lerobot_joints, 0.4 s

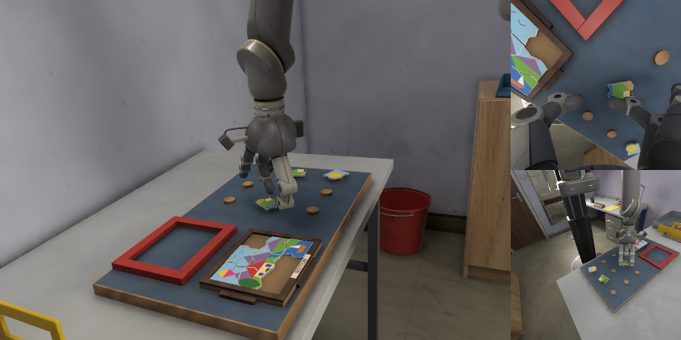R joints -29 62 -11 105 30 16 20, 530 157 829, 3 -2 -100, 84 -54 4, 42, tips 0 -34 158, 30 124 157, 0 31 161, -30 124 157. Torso joints 942. Base. Camera 37 768 1182, 62 -70 -35, -77 -63 -9
{"j1.pos": -29.1, "j2.pos": 62.2, "j3.pos": -11.0, "j4.pos": 105.2, "j5.pos": 29.7, "j6.pos": 16.2, "j7.pos": 20.0, "grip.pos": 28, "thumb_x.pos": 0.0, "thumb_y.pos": -34.0, "thumb_z.pos": 158.3, "index_x.pos": 30.3, "index_y.pos": 124.3, "index_z.pos": 157.0, "middle_x.pos": 0.0, "middle_y.pos": 31.3, "middle_z.pos": 160.5, "ring_x.pos": -30.3, "ring_y.pos": 124.4, "ring_z.pos": 157.2, "t1.pos": 942.1, "forward.pos": 0.0, "left.pos": 0.0, "turn_left.pos": 0.0}

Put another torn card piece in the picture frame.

{"j1.pos": -37.0, "j2.pos": 66.4, "j3.pos": -23.3, "j4.pos": 100.7, "j5.pos": 44.5, "j6.pos": 27.8, "j7.pos": 47.3, "grip.pos": 27, "thumb_x.pos": 0.0, "thumb_y.pos": -34.2, "thumb_z.pos": 158.4, "index_x.pos": 30.3, "index_y.pos": 124.0, "index_z.pos": 156.9, "middle_x.pos": 0.0, "middle_y.pos": 31.0, "middle_z.pos": 160.4, "ring_x.pos": -30.3, "ring_y.pos": 124.6, "ring_z.pos": 157.6, "t1.pos": 942.0, "forward.pos": -0.1, "left.pos": 0.0, "turn_left.pos": 0.0}
